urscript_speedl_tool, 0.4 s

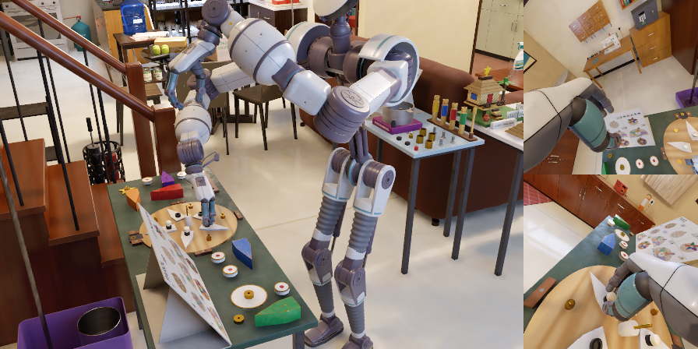R -234 971 1663, -1 100 0, 32 0 -95, 23, tips 21 36 153, 30 80 155, 6 80 155. L -227 448 1441, 0 100 0, 77 -1 64, 50, tips 22 -23 153, 30 -93 155, 6 -93 154. Camera 1819, -1 43 90, 100 3 0

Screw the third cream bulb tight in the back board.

speedl(in_tool([-0.005, -0.004, -0.001, 0.00, 0.00, -1.40]), a=5) # right
rq_move(206) # right
set_thumb([0.000, 0.000, 0.000]) # right
set_index([0.000, 0.000, 0.000]) # right
set_middle([0.000, 0.000, 0.000]) # right
speedl(in_tool([0.000, 0.000, 0.000, 0.00, 0.00, 0.00]), a=5) # left
rq_move(146) # left
set_thumb([0.000, 0.000, 0.000]) # left
set_index([0.000, 0.000, 0.000]) # left
set_middle([0.000, 0.000, 0.000]) # left
